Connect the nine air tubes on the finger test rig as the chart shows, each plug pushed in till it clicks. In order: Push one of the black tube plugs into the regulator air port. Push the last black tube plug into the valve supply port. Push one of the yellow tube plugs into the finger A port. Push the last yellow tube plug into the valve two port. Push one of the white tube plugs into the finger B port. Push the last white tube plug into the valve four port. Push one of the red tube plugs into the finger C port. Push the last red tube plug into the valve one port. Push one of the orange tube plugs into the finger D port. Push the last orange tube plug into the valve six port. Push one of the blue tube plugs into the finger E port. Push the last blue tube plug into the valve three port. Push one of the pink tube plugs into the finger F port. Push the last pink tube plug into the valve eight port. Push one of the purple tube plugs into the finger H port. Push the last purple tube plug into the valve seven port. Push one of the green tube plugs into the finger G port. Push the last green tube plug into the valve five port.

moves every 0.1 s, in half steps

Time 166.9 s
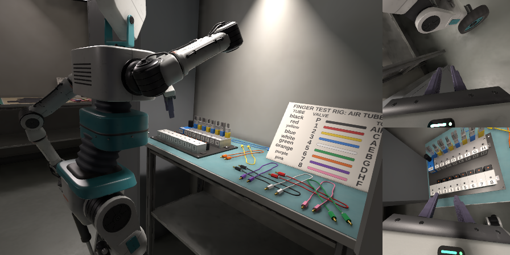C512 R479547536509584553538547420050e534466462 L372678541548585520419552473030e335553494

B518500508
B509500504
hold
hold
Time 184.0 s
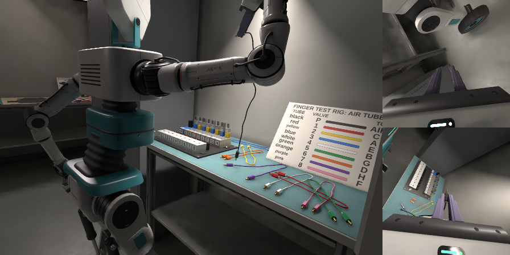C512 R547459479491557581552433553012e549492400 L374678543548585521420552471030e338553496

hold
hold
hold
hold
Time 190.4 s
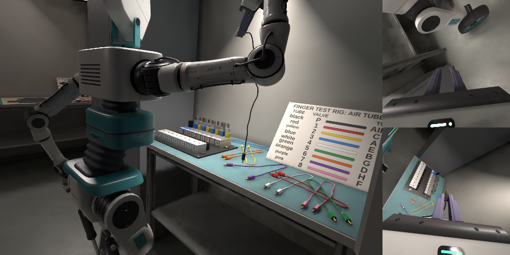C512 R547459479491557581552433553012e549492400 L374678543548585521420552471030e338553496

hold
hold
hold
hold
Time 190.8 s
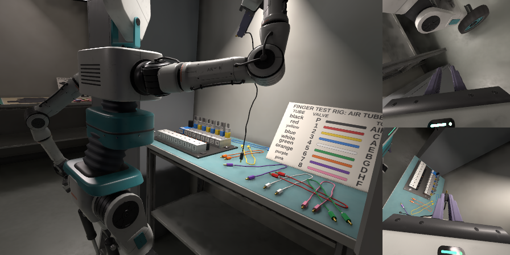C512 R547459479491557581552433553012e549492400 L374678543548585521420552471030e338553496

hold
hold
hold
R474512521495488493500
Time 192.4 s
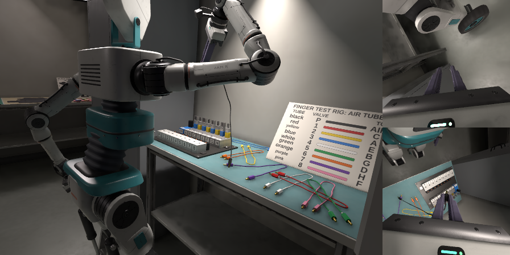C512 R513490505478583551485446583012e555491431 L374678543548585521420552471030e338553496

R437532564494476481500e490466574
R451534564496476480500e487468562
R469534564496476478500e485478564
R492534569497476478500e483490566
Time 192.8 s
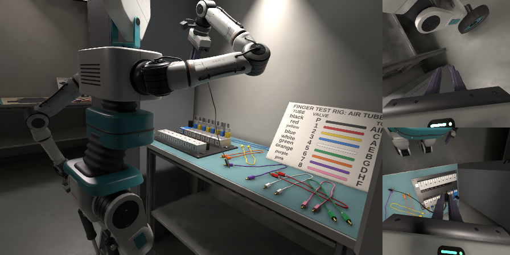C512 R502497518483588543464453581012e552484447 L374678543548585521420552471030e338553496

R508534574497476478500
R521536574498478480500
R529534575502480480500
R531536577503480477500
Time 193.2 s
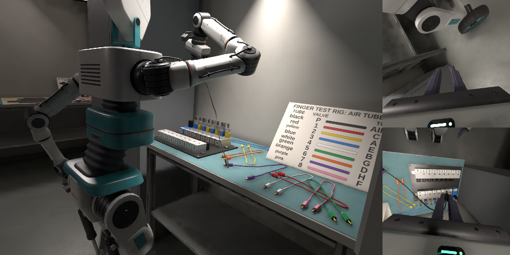C512 R505506536491592538441464572012e549485460 L374678543548585521420552471030e338553496

R529540581503478475500
R518548583503478475500
R503554582505478475500
R489560578507478475500
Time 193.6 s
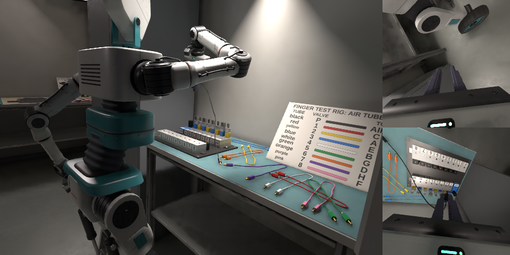C512 R508517554501592539423476560012e544487471 L374678543548585521420552471030e338553496

R476562575509480477500
R472562574509480477500
R474564573510480479500
R480568573512480481500
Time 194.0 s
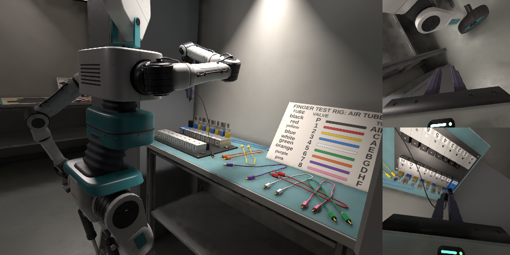C512 R502531570510589545412487545012e537492482 L374678543548585521420552471030e338553496

R490572570514482480500
R499576563516482480500
R506580556514484484500
R509582545511488489500
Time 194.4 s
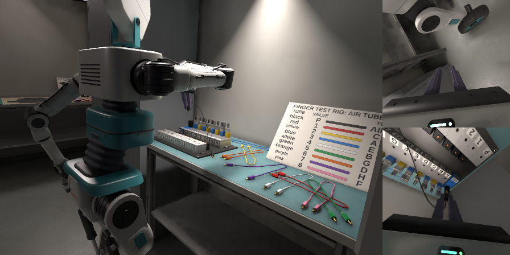C512 R501548584516582555405497532012e533502487 L374678543548585521420552471030e338553496

R508584535509490491500
R499576528
R489564527
R479542531502500500500e472516523
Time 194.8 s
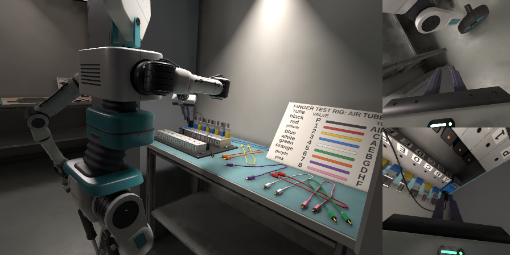C512 R501563591516579559404500527012e530511489 L374678543548585521420552471030e338553496

R475520529
R484506518
hold
hold
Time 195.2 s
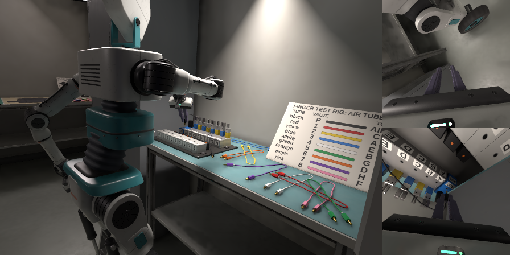C512 R496567596517579559404500527012e526512493 L374678543548585521420552471030e338553496

hold
hold
R502508502502500498500
R504514504506500497500
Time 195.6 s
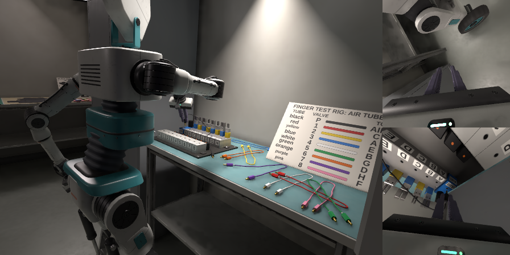C512 R497568596517578560404500527012e526512492 L374678543548585521420552471030e338553496

R502516504
R500514502
R500508502
R500504504
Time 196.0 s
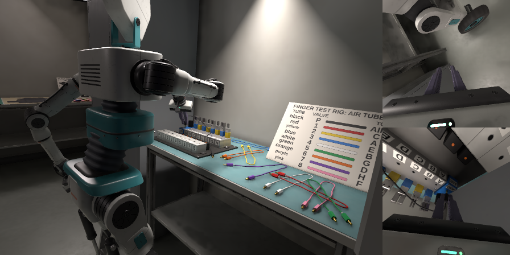C512 R497571596518577561404500527012e526514492 L374678543548585521420552471030e338553496

R500504504
R500506504
R500506502
R500506500
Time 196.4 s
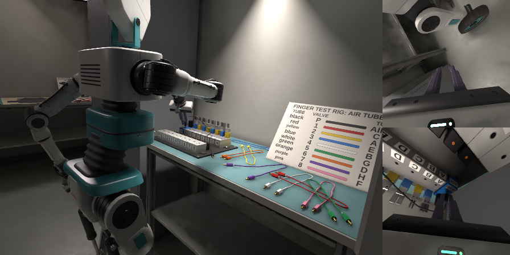C512 R497572597517577561404500527012e525515492 L374678543548585521420552471030e338553496

R500506500
R502508498
hold
hold
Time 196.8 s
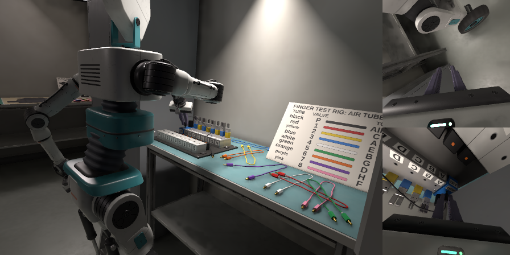C512 R497572597517577562404500527012e526516492 L374678543548585521420552471030e338553496

hold
R502514500
R502522500
R502526500
R502528498
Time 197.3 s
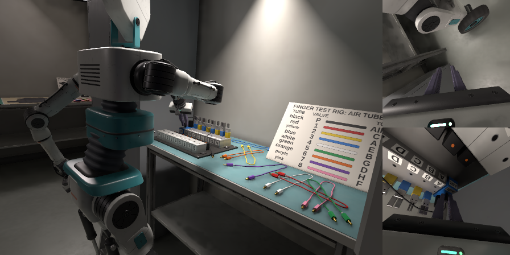C512 R497574597518576562404500527012e525517492 L374678543548585521420552471030e338553496

R502532500
R502534500
R502530498
hold
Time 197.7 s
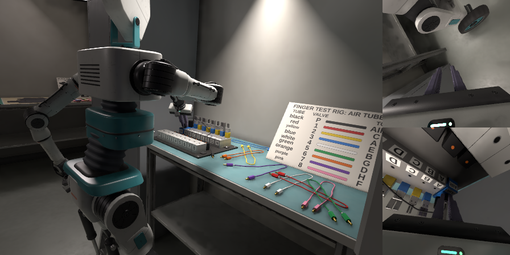C512 R497575597518575564404500527012e525518492 L374678543548585521420552471030e338553496

hold
R502520498
R502510498
R502502498
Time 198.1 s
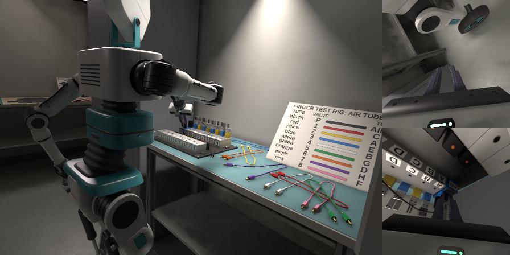C512 R497575597518576563404500527012e526518492 L374678543548585521420552471030e338553496

R500496498
hold
hold
R500496498500500500510
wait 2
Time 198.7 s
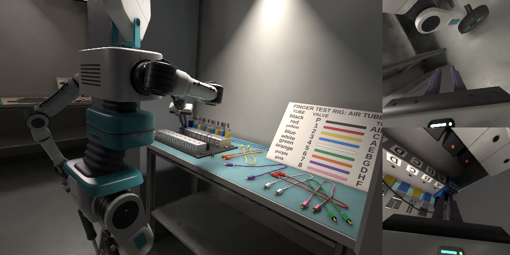C512 R497575597517577562404500527012e525517492 L374678543548585521420552471030e338553496

hold
R502498500
hold
R497486492e504482502
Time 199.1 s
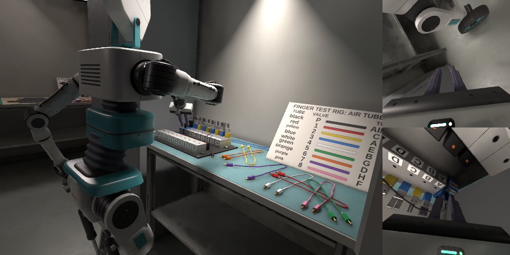C512 R497574597517577562404500527022e526517492 L374678543548585521420552471030e338553496

R489462475e515474492
R486438465498500500503e519468490
R490420469e519456490
R493412475501498494523
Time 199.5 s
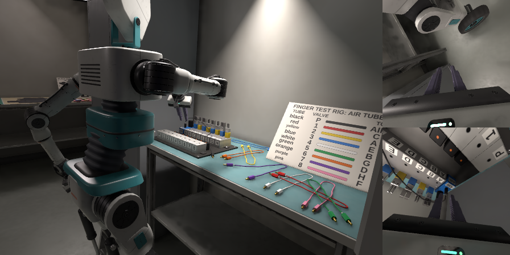C512 R495561591517577561404500527022e529509490 L374678543548585521420552471030e338553495

R495412476504494485500
R496432478508490479515
R496462480509488473500
R498486482510486469500
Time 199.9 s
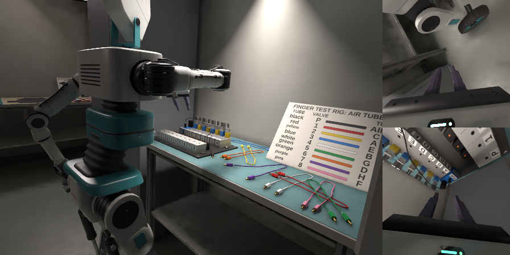C512 R494547586524570567403514521050e532501488 L374678543548585521420552471030e338553496

R498492484512486466500
R498492482512488466500
R496492480512488468500e498482500
R496492478512488468500
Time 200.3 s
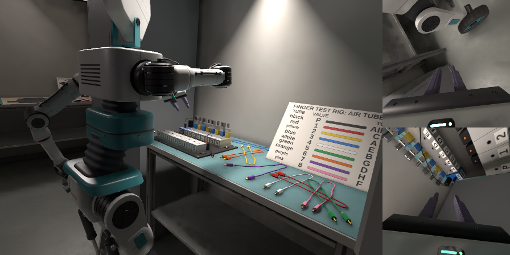C512 R493545582533556576408536514050e532498488 L374678543548585521420552471030e338553496

R497494476512488468500
R499494472515486470500
R496492466515484470500
R497492458513480474500
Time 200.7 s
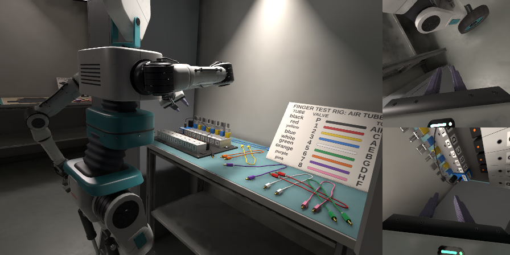C512 R493543575535538585418556509050e534497486 L374678543548585521420552471030e338553496

R502494447512476479500e537484457
R507498437505472487500e551476434
R512504428496468498500e561472402
R516512430485470508500e561466382
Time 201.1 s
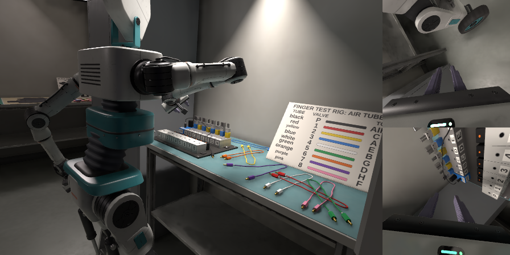C512 R494543562519532593423563494050e545492471 L374678543548585521420552471030e338553496

R521518435477476513500e543460384
R522522443471482513500
R524522449467486514500
R525522453465492512500
